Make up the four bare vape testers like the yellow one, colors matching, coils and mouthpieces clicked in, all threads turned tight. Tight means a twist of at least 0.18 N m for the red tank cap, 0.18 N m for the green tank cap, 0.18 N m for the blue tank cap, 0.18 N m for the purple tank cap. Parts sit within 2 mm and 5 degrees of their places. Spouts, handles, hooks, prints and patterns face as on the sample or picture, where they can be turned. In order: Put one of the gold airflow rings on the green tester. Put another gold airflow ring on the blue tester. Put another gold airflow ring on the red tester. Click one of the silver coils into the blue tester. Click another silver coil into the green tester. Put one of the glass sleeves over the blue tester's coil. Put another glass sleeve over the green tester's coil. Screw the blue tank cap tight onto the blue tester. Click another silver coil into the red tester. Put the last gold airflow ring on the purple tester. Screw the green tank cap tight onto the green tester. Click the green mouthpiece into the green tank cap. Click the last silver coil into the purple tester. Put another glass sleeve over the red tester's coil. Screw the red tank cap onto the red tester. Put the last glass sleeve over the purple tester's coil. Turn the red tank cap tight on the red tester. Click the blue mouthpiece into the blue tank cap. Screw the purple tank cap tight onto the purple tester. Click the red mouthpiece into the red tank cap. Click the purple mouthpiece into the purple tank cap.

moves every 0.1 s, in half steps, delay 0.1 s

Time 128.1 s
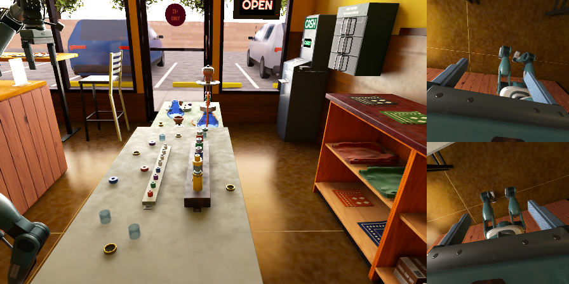C523 R341535430499600500492500400110e310494364 L338538507500600500492500400110e285497558

hold
B503500500
B510502502
B521503504
B531505505
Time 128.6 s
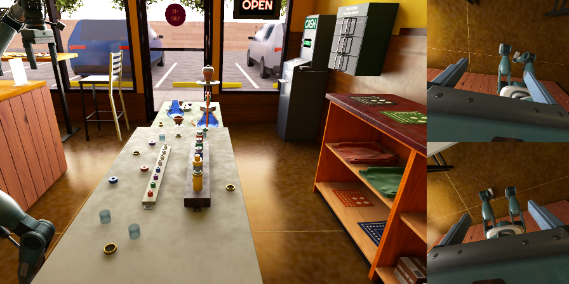C523 R345534431500600500493500400110e315494364 L342537508500600500493500400110e288497559

B541506506
B549508507
B556509509
B560510510
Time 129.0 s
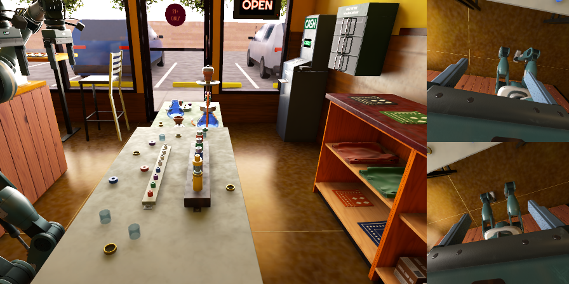C523 R366534435500600500495500400110e337494367 L361537512500600500495500400110e307497561

B564510510
B566511510
B567511511
B565511511
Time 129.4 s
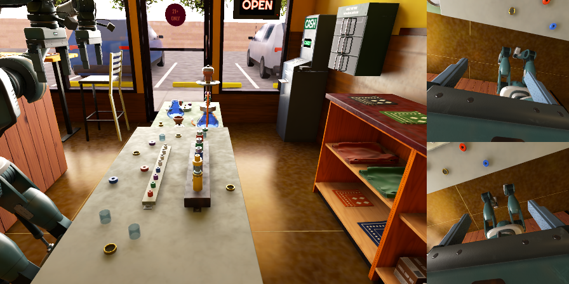C523 R396535441499600500498500400110e368494373 L388538518500600500498500400110e332497566

B562510510
B557509509
B551508508
B544507507
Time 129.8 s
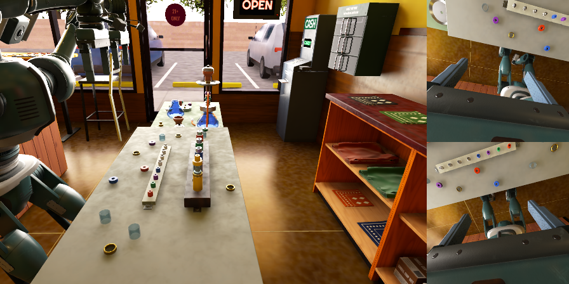C523 R422535447499600500501500400110e396494378 L412538524500600500501500400110e354497570

B536506506
B526504504
B515502502
B506501501
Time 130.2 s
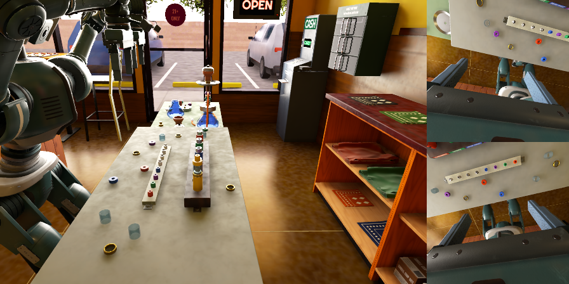C523 R434535451499600500502500400110e409494381 L424538528500600500502500400110e365497573

hold
hold
hold
hold
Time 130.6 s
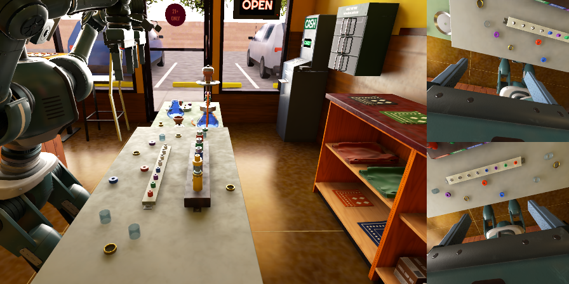C523 R433535451499600500502500400110e409494382 L423538528500600500502500400110e365497573

L499500514499496499460
L496500531499490496460
L491502558497482494460
L487506580496476493460
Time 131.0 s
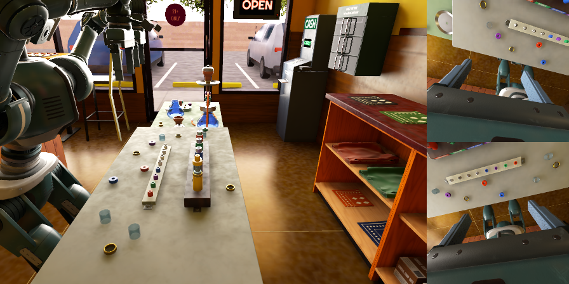C523 R434535451499600500502500400110e409494382 L422538534503600499510499400087e361501577

L483514594490472493460
L478526597488472492467e457596556
L478544591486474494500e457602548
L478556577486480497500e474618543
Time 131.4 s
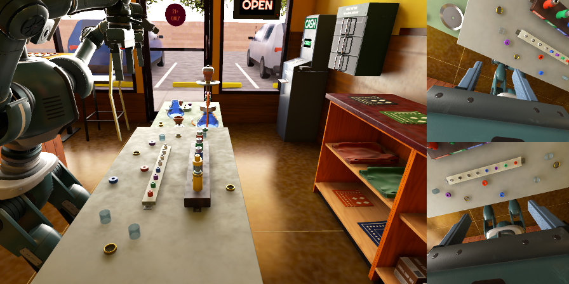C523 R434535451499600500502500400110e409494382 L418543555509599491529489405050e352521589

L487552548489488500500
L496542522491494502500e519590521
L501534510494498503500e518560511
L500532506496500501500e482510501
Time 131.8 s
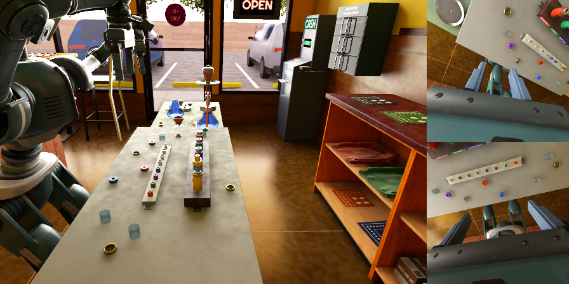C523 R434535451499600500502500400110e409494382 L417553561510598484535481408045e354541594

L500534508496500501500
L500544506493500501500e449464489
L509568486491506502500e468474492
L514586465493510504500
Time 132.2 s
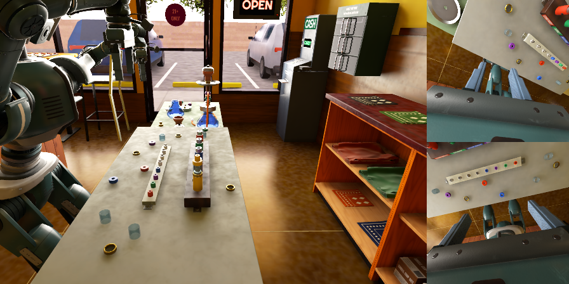C523 R434535451499600500502500400110e409494382 L417563561508597479534477409045e345536592

L518588446498514504500
L517582433503518503500
L513576426506518503500
L507572422507516502500
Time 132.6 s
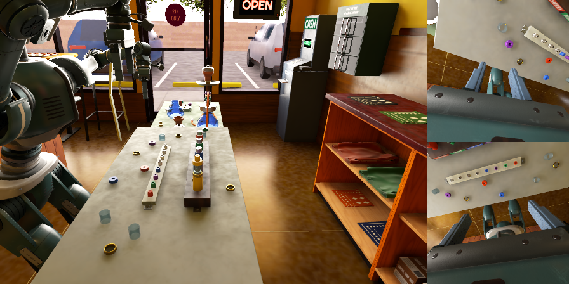C523 R434535451499600500502500400110e409494382 L421581548502598479523479405045e355544594

L503570421508516500500
L499566419510516502500e585588486
L496566416511514500500
L493564416513512499500
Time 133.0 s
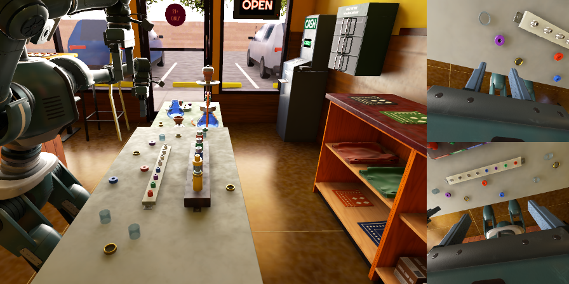C523 R434535451499600500502500400110e409494382 L421597530500599486512487402045e373562591

L489564417511510500500
L486562420511510500500e578552455
L485558427511508500500e571528459
L487550439510506499500e561518460
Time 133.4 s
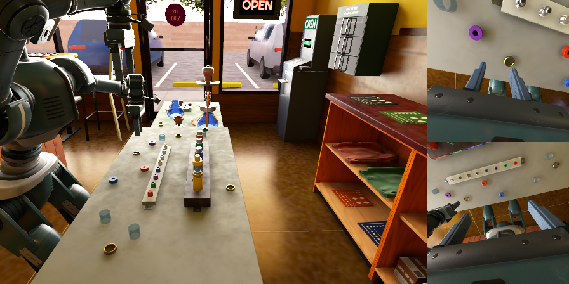C523 R434535451499600500502500400110e409494382 L418610513499600496505496400045e390575582

L491538454507506499500e545518466
L493524471504504499500e528508480
L496512487
hold
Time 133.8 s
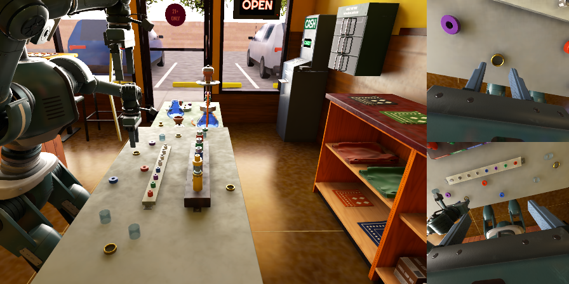C523 R434535451499600500502500400110e409494382 L416616506500600500502500400045e397577577

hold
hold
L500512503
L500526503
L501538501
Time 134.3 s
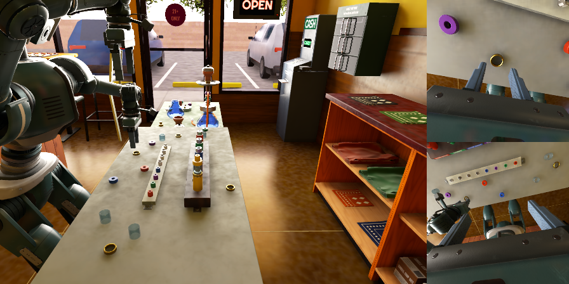C523 R434535451499600500502500400110e409494382 L416618506499600499502499400045e396578577

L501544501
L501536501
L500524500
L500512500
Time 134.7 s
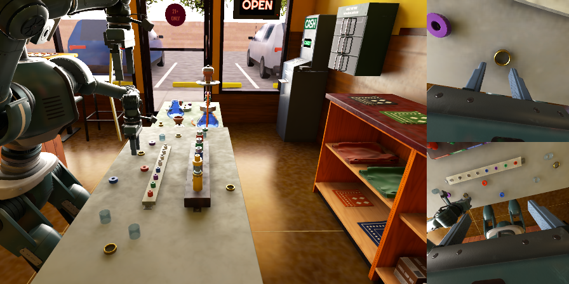C523 R434535451499600500502500400110e409494382 L417626506499600499502499400045e393581577

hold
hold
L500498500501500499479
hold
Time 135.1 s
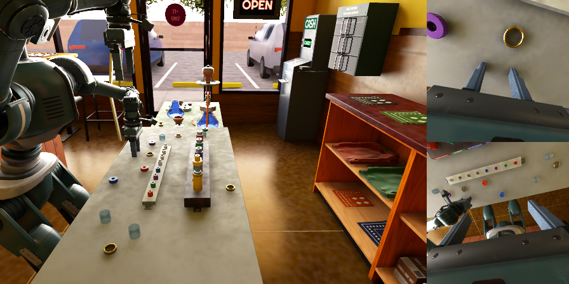C523 R434535451499600500502500400110e409494382 L417627507499600499502499400045e393581577

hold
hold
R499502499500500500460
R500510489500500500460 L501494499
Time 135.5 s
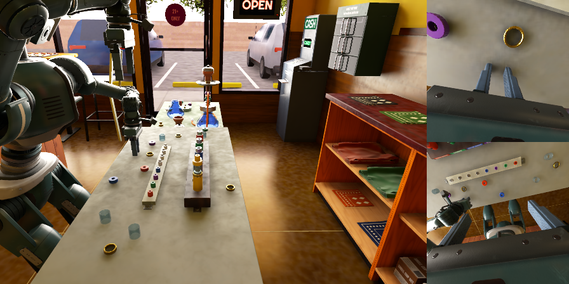C523 R434535451499600500502500400110e409494381 L417627506500600500502500400024e393581577

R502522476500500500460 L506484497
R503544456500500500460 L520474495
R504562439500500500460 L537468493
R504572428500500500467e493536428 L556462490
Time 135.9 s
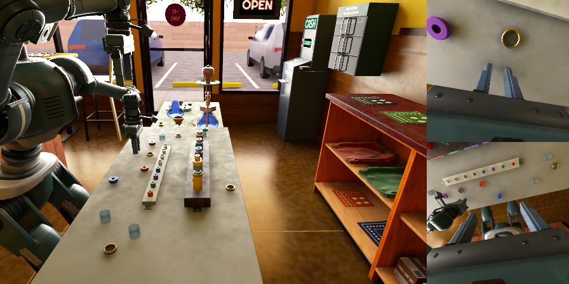C523 R434542444500600500502500400073e410498372 L419622506500600500502500400024e397580575

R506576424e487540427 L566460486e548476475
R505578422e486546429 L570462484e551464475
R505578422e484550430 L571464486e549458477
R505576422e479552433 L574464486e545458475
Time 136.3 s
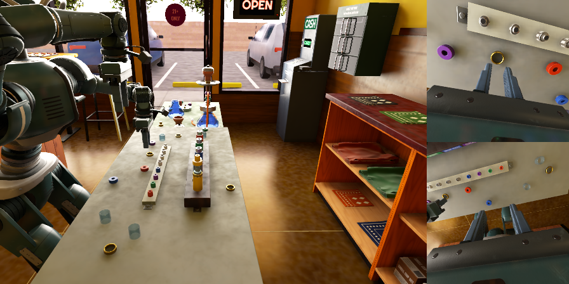C523 R435559427500600500502500400045e407508356 L434614503500600500502500400024e407573570

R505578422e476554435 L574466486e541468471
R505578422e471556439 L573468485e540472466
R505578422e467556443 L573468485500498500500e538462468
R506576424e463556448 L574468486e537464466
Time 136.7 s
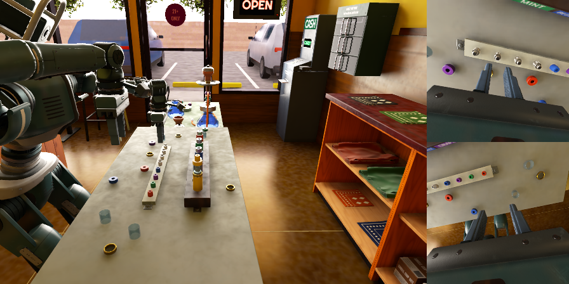C523 R436576410499600500502500400045e400521343 L450607500499600500502500400024e416565563

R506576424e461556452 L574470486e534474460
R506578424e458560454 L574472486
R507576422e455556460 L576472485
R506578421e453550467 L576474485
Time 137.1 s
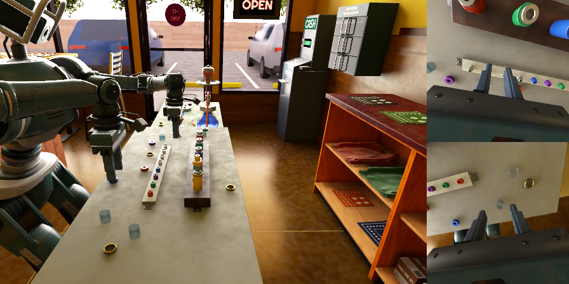C523 R437593393499600500502500400045e391533333 L466600496499600500503500400024e424560554

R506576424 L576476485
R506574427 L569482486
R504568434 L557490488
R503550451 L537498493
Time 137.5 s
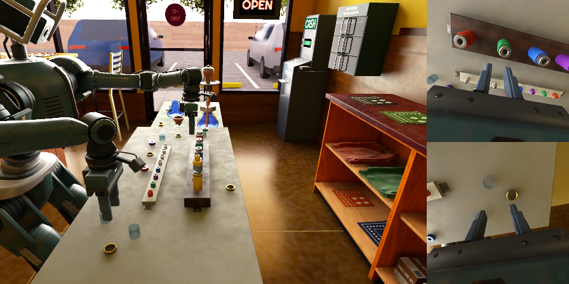C523 R438610377499600500502500400045e382542328 L482596493499600500503500400024e429556542

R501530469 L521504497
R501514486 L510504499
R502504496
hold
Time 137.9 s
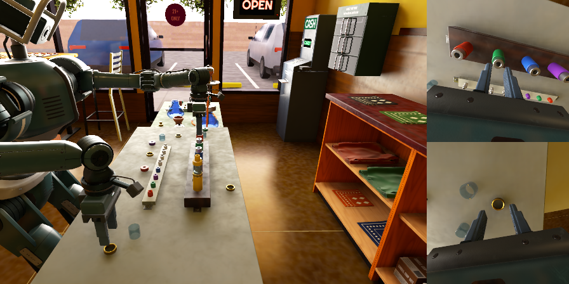C523 R438616371499600500502500400045e380544327 L486596492500600500503500400024e430555540

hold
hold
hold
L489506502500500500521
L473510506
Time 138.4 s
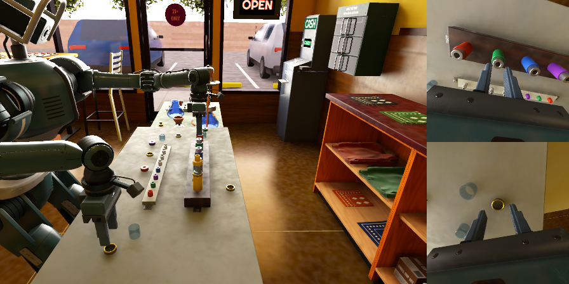C523 R438616371499600500502500400045e380544327 L486596492500600500503500400024e430556541

L450518511
L429528517
L414534519e466526564
L407536520e461520566
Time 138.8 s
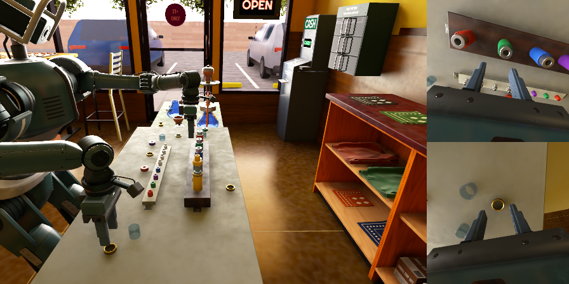C523 R438616371499600500502500400045e380544327 L473601495500600500503500400045e424561553

L404536520
L404536520
L406538522
L406536522
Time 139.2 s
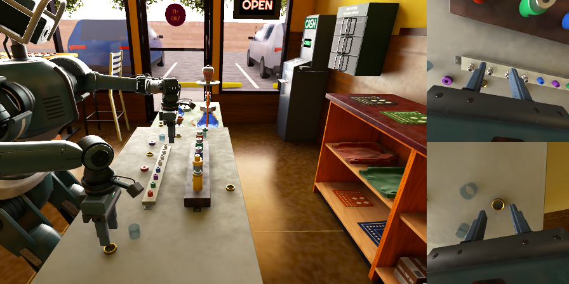C523 R438616371499600500502500400045e380544327 L453609500500600500503500400045e414566565

L411534519
L420532517
L441524513
L463514507
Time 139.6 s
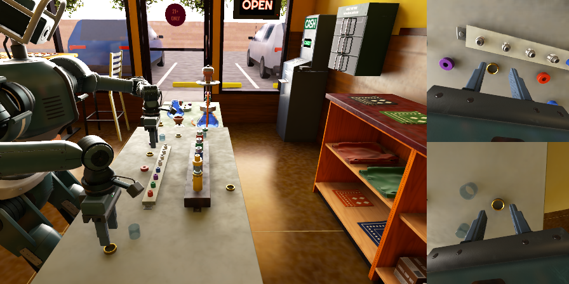C523 R438616371499600500502500400045e380544327 L434616504500600500503500400045e406569573

L483506502
L496502501
hold
hold
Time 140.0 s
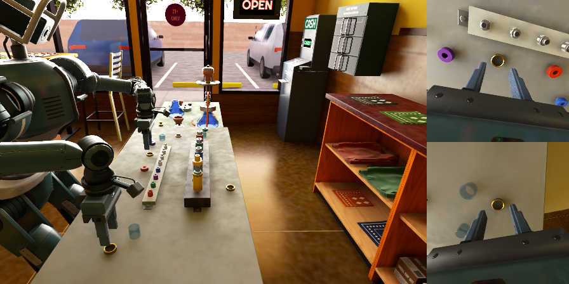C523 R438616371499600500502500400045e380544327 L431617504500600500503500400045e405570574

L503510500
L504524502
L503536500
L503540500
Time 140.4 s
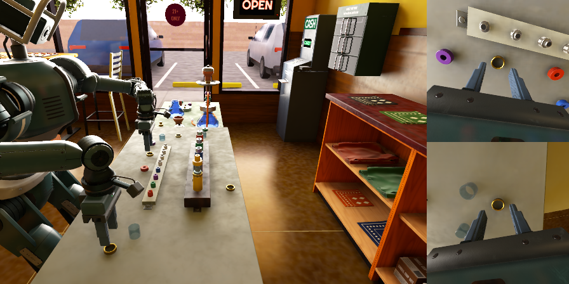C523 R438616371499600500502500400045e380544327 L432620504500600500503500400045e404571574

L500532500
L500522500
hold
hold
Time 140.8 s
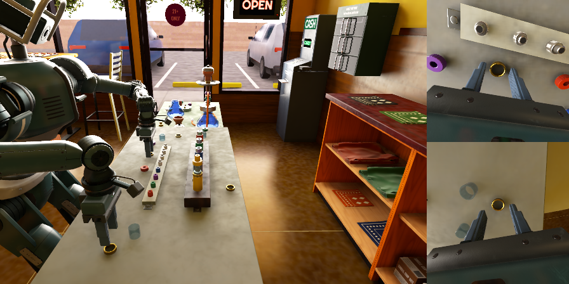C523 R438616371499600500502500400045e380544327 L432627504499600500503500400045e403574574

L500500500
L500500500500500500479
hold
hold
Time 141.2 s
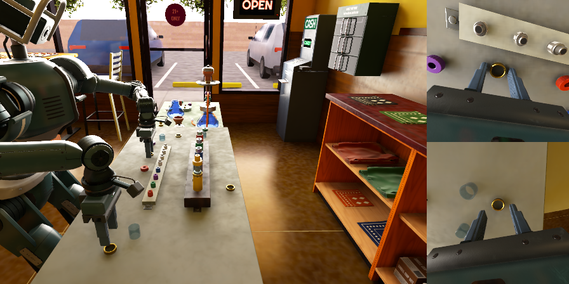C523 R438616371499600500502500400045e380544327 L432627504500600500503500400031e403574574

hold
L500500500500500500491
hold
L500494500
L503482500
L514466498
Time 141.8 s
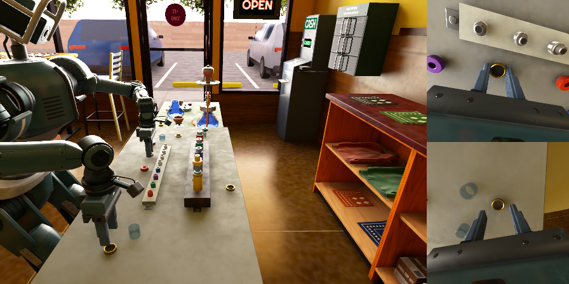C523 R438616371499600500502500400045e380544327 L432626504499600500503500400028e403573574

L531448493e525476488
L551440488e535470482
L569440483
L579444482
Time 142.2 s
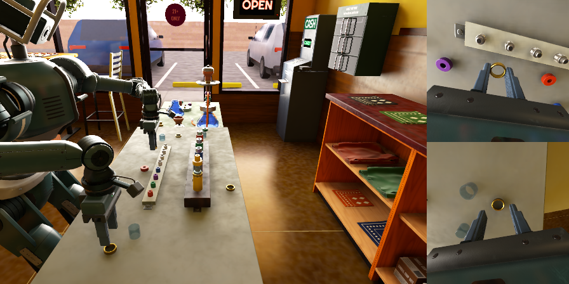C523 R438616371499600500502500400045e380544327 L440615503499600500503500400028e410568569

L583448481
L584452479
L586456481
L589460481
